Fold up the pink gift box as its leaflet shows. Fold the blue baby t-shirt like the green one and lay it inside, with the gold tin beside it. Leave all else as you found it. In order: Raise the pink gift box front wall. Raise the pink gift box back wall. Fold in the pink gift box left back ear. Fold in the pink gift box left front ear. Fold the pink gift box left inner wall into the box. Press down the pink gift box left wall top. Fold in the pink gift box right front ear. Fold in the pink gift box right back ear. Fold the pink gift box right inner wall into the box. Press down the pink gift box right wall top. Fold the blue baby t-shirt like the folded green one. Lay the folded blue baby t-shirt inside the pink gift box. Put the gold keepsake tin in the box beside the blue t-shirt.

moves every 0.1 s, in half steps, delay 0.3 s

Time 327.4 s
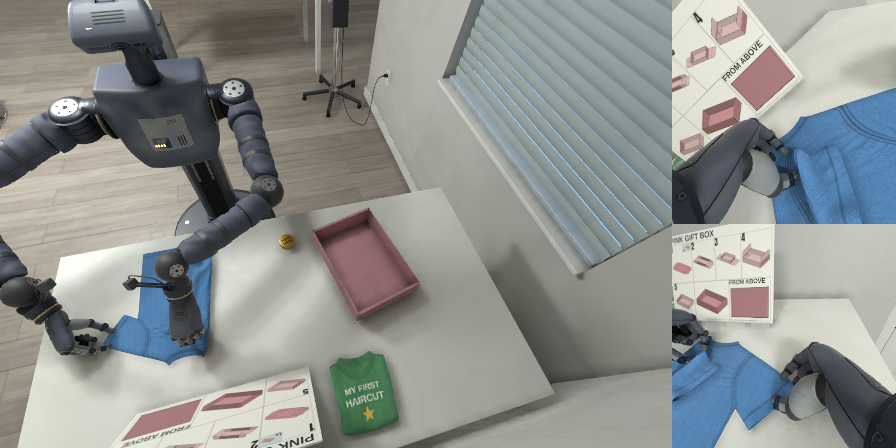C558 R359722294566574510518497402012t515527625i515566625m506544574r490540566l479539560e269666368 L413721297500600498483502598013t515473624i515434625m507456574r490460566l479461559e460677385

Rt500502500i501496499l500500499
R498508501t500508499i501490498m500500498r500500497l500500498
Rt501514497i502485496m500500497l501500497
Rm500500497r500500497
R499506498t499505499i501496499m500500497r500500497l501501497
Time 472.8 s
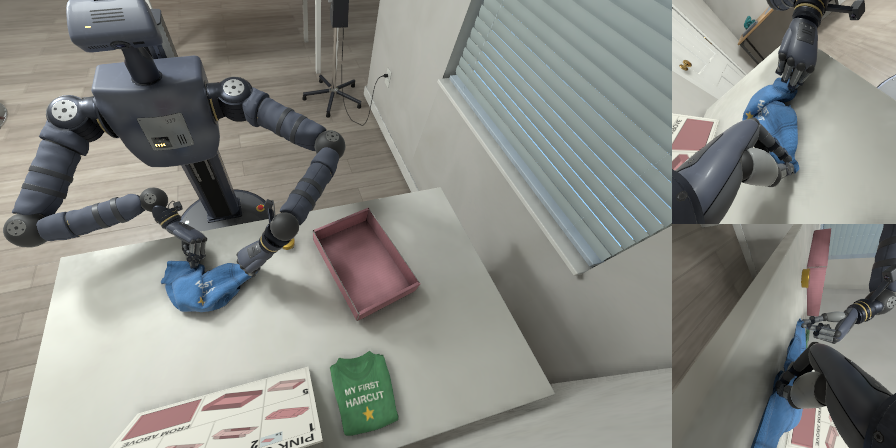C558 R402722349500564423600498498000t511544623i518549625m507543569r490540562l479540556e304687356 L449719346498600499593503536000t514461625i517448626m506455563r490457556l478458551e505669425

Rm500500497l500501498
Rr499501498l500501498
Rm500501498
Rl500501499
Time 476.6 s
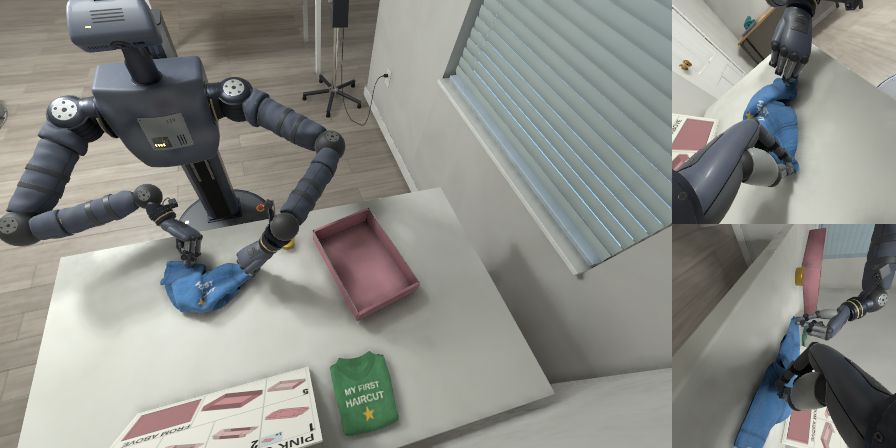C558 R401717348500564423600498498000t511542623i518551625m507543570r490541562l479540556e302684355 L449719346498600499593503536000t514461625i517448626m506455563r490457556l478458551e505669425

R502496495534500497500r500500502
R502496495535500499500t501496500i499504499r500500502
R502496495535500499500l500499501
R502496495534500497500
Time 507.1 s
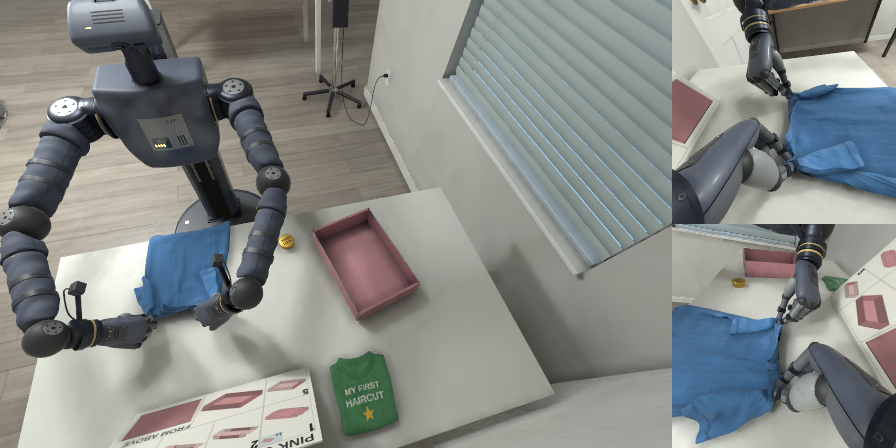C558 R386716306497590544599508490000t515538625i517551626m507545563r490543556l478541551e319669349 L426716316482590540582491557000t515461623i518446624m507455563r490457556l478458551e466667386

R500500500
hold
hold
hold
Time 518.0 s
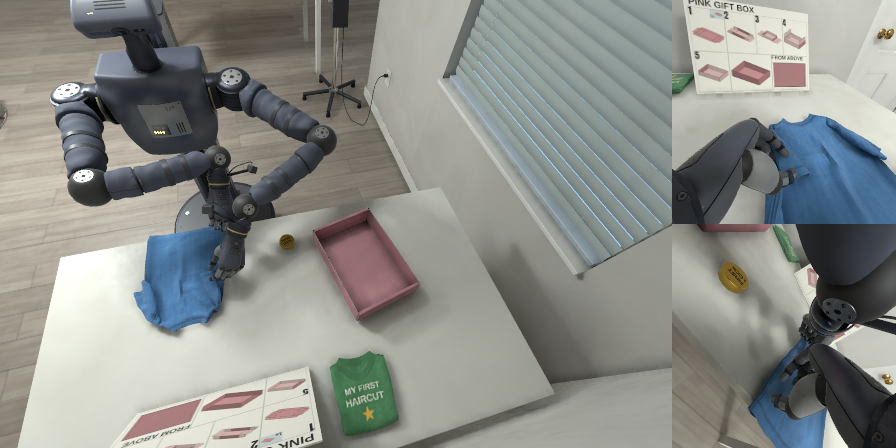C558 R422715378470594484539497408008t515530624i516564625m506543574r490540567l479539560e355659371 L420715339437574477471504595009t515470625i516437625m506457575r490460566l479461560e498669431

R500500500
R497506499500506500500 L499506498
R496514500500512500500 L498512496
R496516500500514500500 L500516496
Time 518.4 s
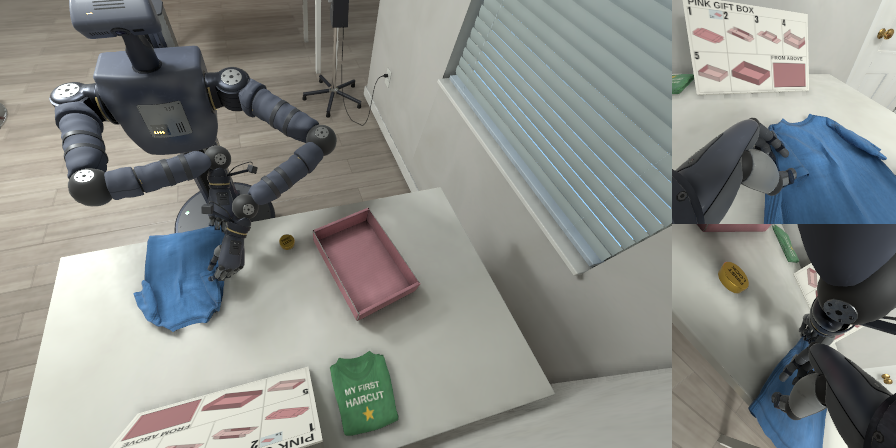C558 R422715378470594484539497408008t515530624i516564625m506543574r490540567l479539560e356659371 L420715339437574477471505595009t515470625i516437625m506457575r490460566l479461560e498669431

R497516499500514500500 L501516497
R498516501 L500514500
R500516500e502524504 L500514500
R500514500e499528503 L500514500
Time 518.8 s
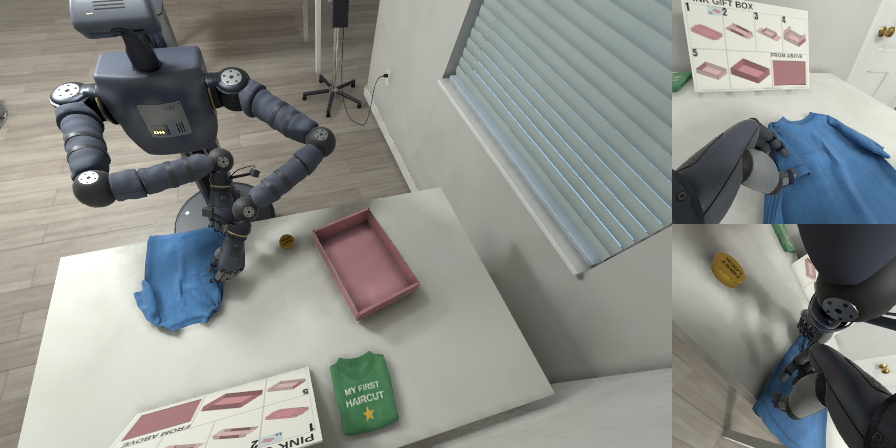C558 R421718378469594486532497405008t515530624i516564625m506543574r490540567l479539560e357661372 L420718338437574477471505596009t515470625i516437625m506457575r490460566l479461560e498670430

R500514500e499524503 L500512500
Re498514501 L500508500
hold
hold
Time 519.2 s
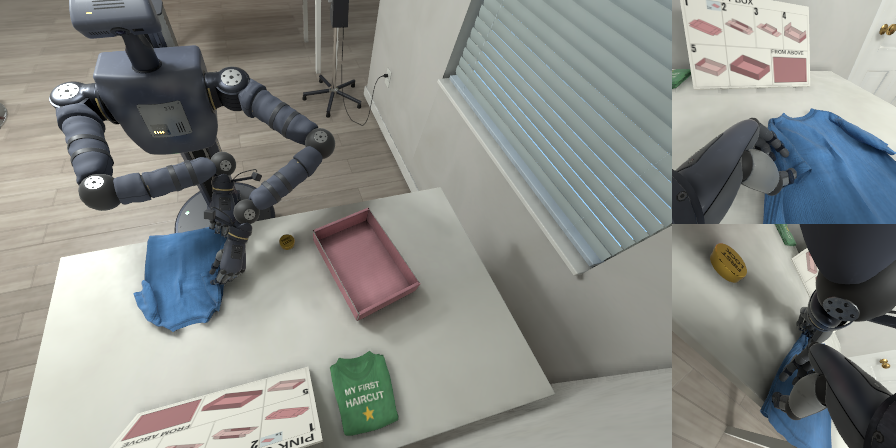C558 R421721378468594487529497404008t515530624i516564625m506543574r490540567l479539560e357666373 L420720338437574477471505596009t515470625i516437625m506457575r490460566l479461560e497672430

Li499499500
hold
R500502500t501499500 L500504500
R500504500i499501501 L500506500
L500510500
R499504498 L500510500
R499504498t502499501 L500510500
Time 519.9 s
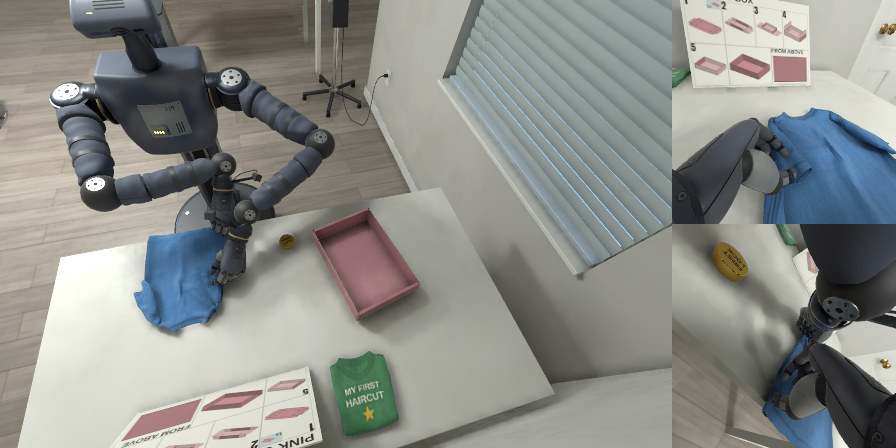C558 R421722378468594487530497405008t514530624i516563625m506543574r490540567l479539560e357668373 L420721338437574477471505596009t516470625i515436625m506457575r490460566l479461560e497673430

Lt497501500
hold
hold
Rt501503500i500494499 Lt497497500i500504500
Rt501505500i501493499 Lt498496500i500505500
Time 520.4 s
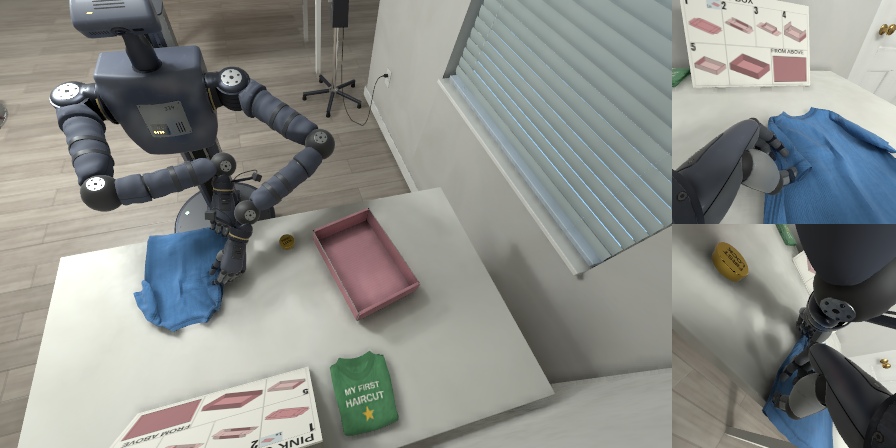C558 R421722378468594487530497405008t514531624i515564626m506543574r490540567l479539560e357668373 L420722338437574477471505596008t517469624i515436625m506457575r490460566l479461560e497673431

R499506498i501493500 Lt498496500
Rt501505500i501495500 Lt498495500i501506500
R499504498t501505500i501494500 Lt498495500i501506500
Rt501505500i501493499 L501510497t498495500i501507500
Rt501505500i501493499 Lt498494499i501507499
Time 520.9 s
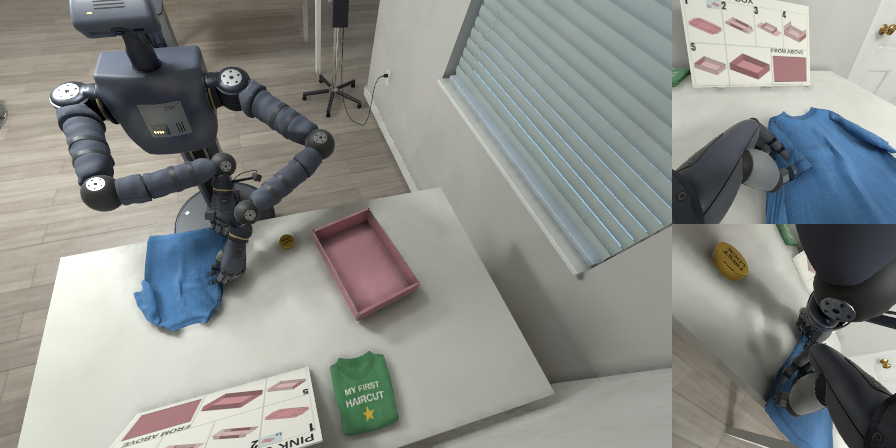C558 R421722378468594487530497405002t514534624i516559626m506543574r490540567l479539560e357668373 L420722338437574477471505596004t517467625i515439626m506457575r490460566l479461560e497673431

Rt501506500i501493499 L500510500t498493499i501508498
Rt501506500i501493499 Lt497493499i501508498
R500506500t501508499i501493498 L500510500t497496498i500505498
Rt502507498i501493498r500500499 Lt498489496i502512496m500500498r500500498l500500498
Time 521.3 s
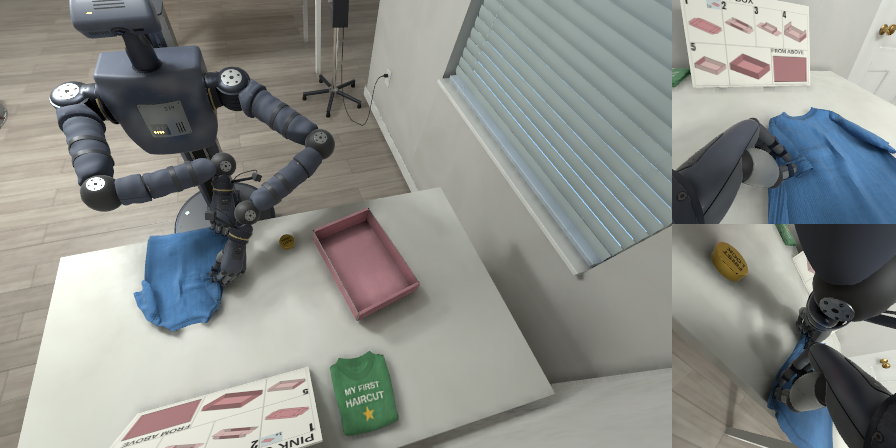C558 R421722378468594487530497405000t514538625i516555626m506543574r490540567l479539560e357668373 L420722338437574477471505596000t518464625i516444627m506457575r490460566l479461560e497673430

Rt503513495i502486495m501500498r500500497l500500498 Lt499482493i503519493m500500497r500500497
Rt504519492i504479492m501500497 Lt499480493i504521492m500500497l501500497
R499504498t504521492i504478491r500500497l501500497 Lm500500497r500500497
Rm500500497r500500497 L499510498m500500497r500500497l501500497
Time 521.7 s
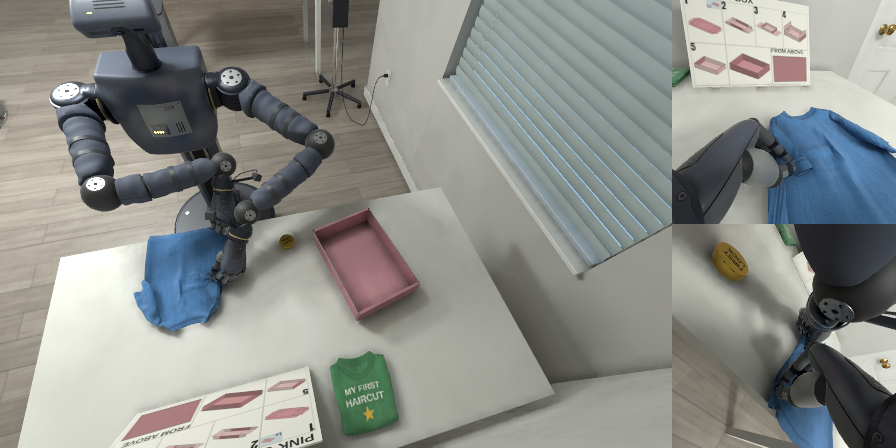C558 R421722378468594487530497405000t513539625i516554626m506543574r490540566l479539559e357668373 L420722338437574477471505596000t518462625i517447626m506456574r490460565l479461559e497674431

Rm500500497r500500497l501500497 Lt499479492m500500497r500500497
R500506500m500500497r500500497 Lm500500497r500500497l500500498
Rm500500497r500500497l500500498 Lm500500497r500500497l500500498
Rm500500497r500500497l500500498 Lm500500497l500500498
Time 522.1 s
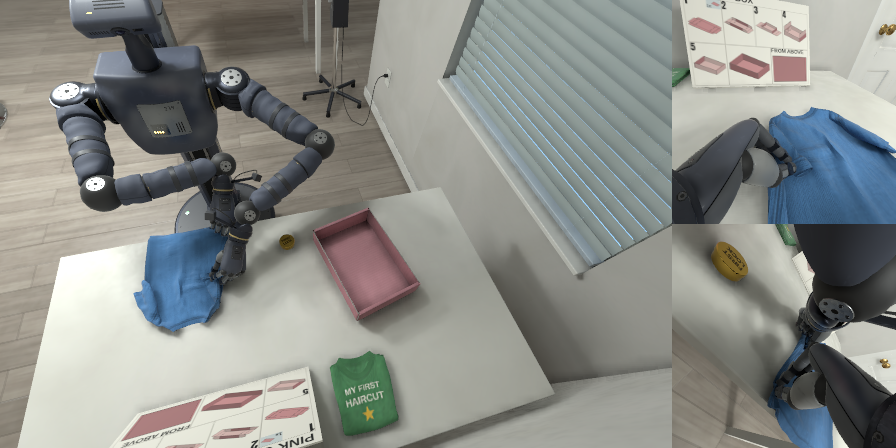C558 R421722378468594487530497405000t513540625i516553626m507543570r490540562l479539556e357668373 L419722338437574477471505596000t518463625i517448626m506456570r490460562l479461556e497674430

Rm500500497l500500498 Lm500500497r500499497l500499498
Rm500500497r499501498l500501498 Lm500500497
Rm500501498 Lm500499498l500499499
Rm500501498 Lm500499498r500499499l500499499
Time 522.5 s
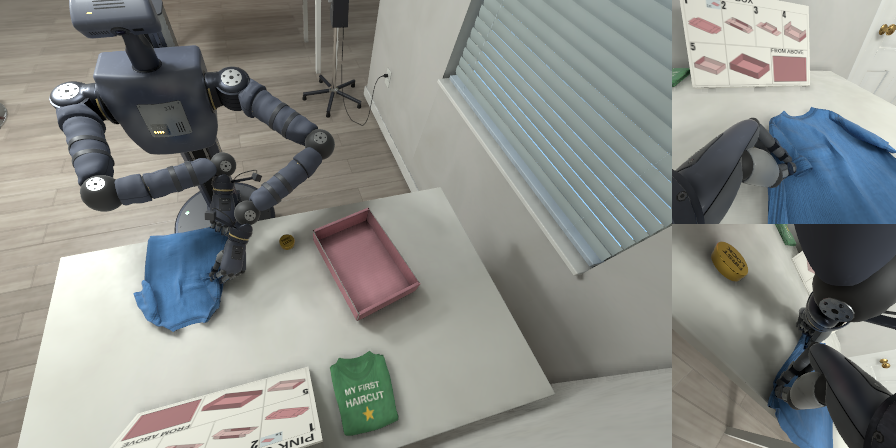C558 R421722378468594487529497405000t513540625i517553626m507543566r491540559l479539553e357668373 L419722338437574477471505596000t518463625i517448626m507456566r490460559l479461553e497674430

R499504498502500499500m500501499r500501499l500501499 L502508499m500499499
R499496498502500490500m500501499 L499494498504500489500r499498499l500499499
R497486499505500482500r500501499l500501499 L496480497505500478500
R495480498507500477500r500502499 L493470494505500473500
R493478499506500475500 L491464495506500475500
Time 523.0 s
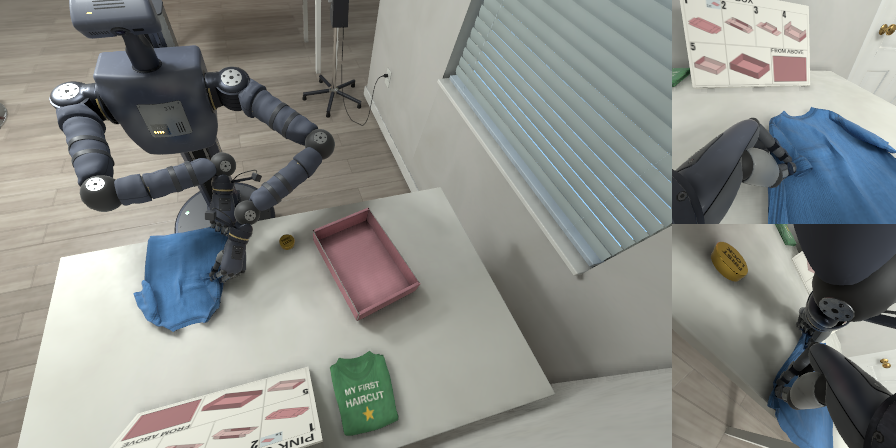C558 R421722378468594487529497404000t513540625i517553626m507544563r490541557l479541552e357668373 L420722338437574477471505596000t518463625i517448626m507455563r490459557l478459551e497673430

R496480500504500476500 L493466494506500475500
R496482500505500478500 L492470493506500475500
R495484498505500478500 L492474493506500475500
R493486499507500477500 L491478491505500473500
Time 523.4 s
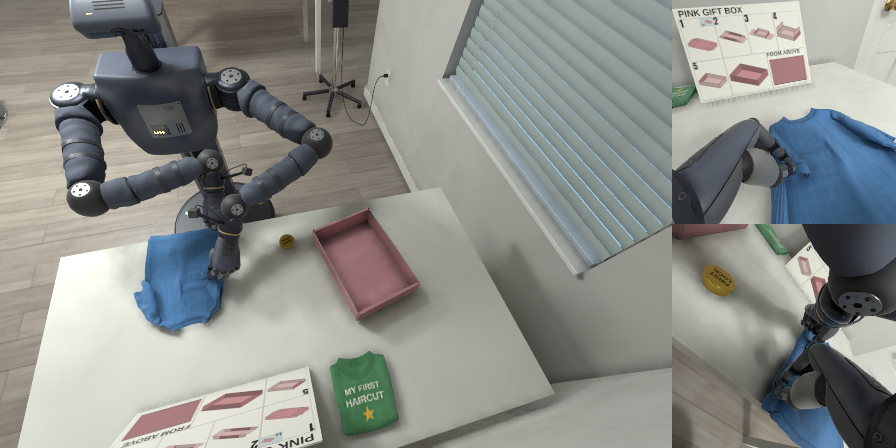C558 R421718378486599491529495404000t513540625i517553626m507545563r490543556l478542551e350669369 L419716337452586480472506596000t517462625i517448626m507455563r490457556l478458551e495667425

R493488499508500474500 L487482491506500471500e466460456
R490490498507500472500 L486484489506500471500
R492494497503500483500 L489490492504500480500
Re489496496
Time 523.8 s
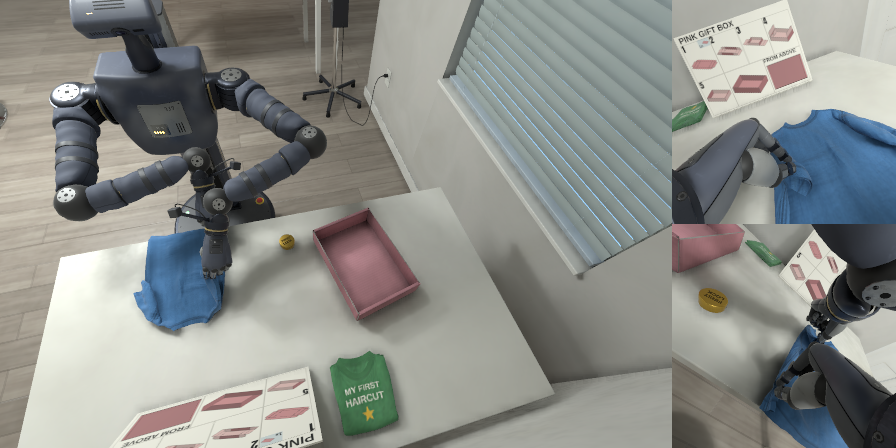C558 R420715378503600495528495404000t513540625i517553626m507545563r490543556l478542551e342670367 L418711336470594484473508596000t517462625i517448626m507455563r490457556l478458551e490660418

hold
R503500501500500500500
hold
hold
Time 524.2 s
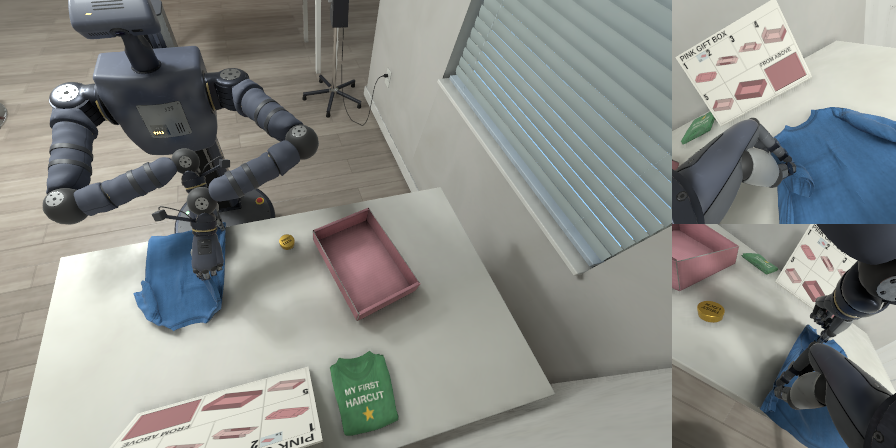C558 R419713378513599497527494404000t513540625i517553626m507545563r490543556l478542551e335672366 L416709334481597486474509596000t517462625i517448626m507455563r490457556l478458551e485655413

hold
hold
R493496499503500488500 L490494493505500487500
R486492498505500473500 L481490487507500472500
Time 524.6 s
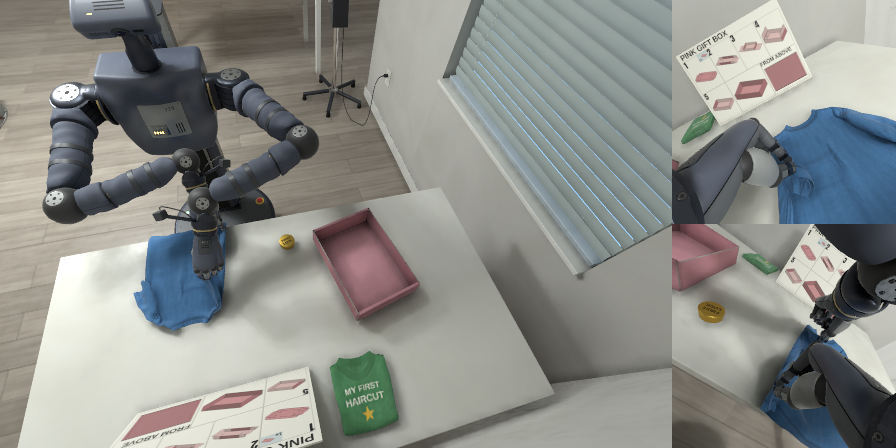C558 R420713378513599497528494404000t513540625i517553626m507545563r490543556l478542551e335672365 L417709334481597486474509596000t517462625i517448626m507455563r490457556l478458551e485655413

R478492495507500468500 L469486481508500465500
R475494494507500468500 L469488481508500465500
R478494495507500468500 L473490480507500468500
R478496495508500470500e426526508 L473494480507500468500e426472459
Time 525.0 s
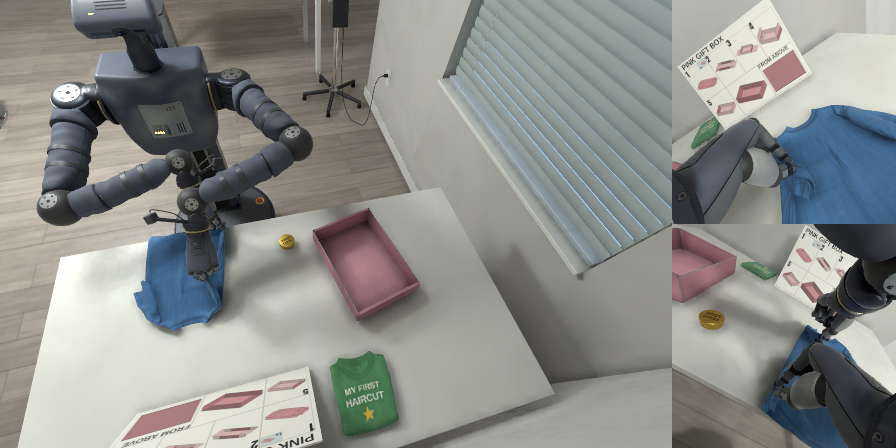C558 R418712378525597500527493404000t513540625i517553626m507545563r490543556l478542551e329674365 L415708333493599489475509596000t517462625i517448626m507455563r490457556l478458551e480652409

R478498495508500470500e426524512 L471496480506500466500
R475500494507500468500e423530518 L471496480506500466500
R475504494509500467500e421534526 L473502480509500467500
R475508494509500467500e420536531 L472510478509500467500
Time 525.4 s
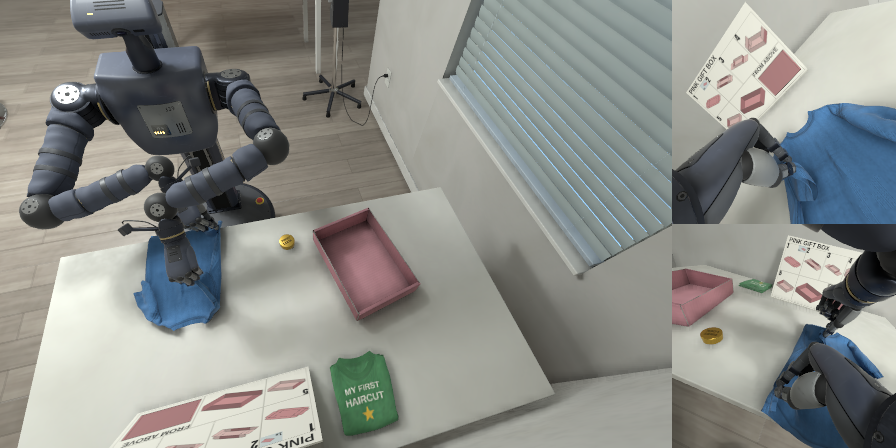C558 R414711377546589504525492403000t513540625i517553626m507545563r490543556l478542551e314680366 L410706329517598495477509597000t517462625i517448626m507455563r490457556l478458551e465647399

R473510495508500465500e420536537 L471516476506500466500
R471512494508500465500 L470522479506500466500e410530478
R472512493508500465500 L473522480506500466500e417544483
R475514494507500468500 L475524481507500468500e423548492
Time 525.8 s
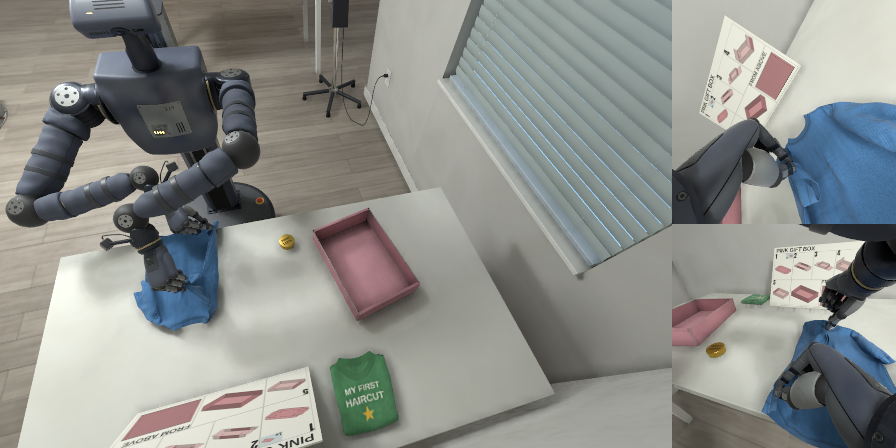C558 R410711376566574509523492403000t513540625i517553626m507545563r490543556l478542551e297687371 L404707324541591500480509597000t517462625i517448626m507455563r490457556l478458551e448644393

R479516497505500478500 L481524482506500475500e434546495
R483516497502500486500 L482524486503500483500e448538498
R485518496502500490500 L486524489502502486500
R488518497503500492500 L489524492502502486500
